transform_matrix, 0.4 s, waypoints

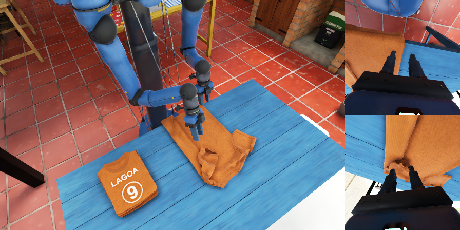R 474 -25 886, 44 -5 -90, -46 84 -28, 36. L 279 157 832, 14 0 -99, 0 100 0, 37. Base. Camera 863 -331 1676, -56 27 -79, 51 86 -7
right matrix: -0.767 -0.465 0.442 0.474 -0.540 0.840 -0.054 -0.025 -0.347 -0.280 -0.895 0.886; gripper: 0.036
left matrix: -0.990 0.002 0.138 0.279 0.002 1.000 0.002 0.157 -0.138 0.002 -0.990 0.832; gripper: 0.037
base: 0.000 0.000 0.000

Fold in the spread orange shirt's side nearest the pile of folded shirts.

right matrix: -0.504 -0.654 0.565 0.468 -0.833 0.541 -0.116 -0.026 -0.230 -0.529 -0.817 0.875; gripper: 0.033
left matrix: -0.990 0.002 0.139 0.279 0.002 1.000 0.002 0.157 -0.139 0.002 -0.990 0.832
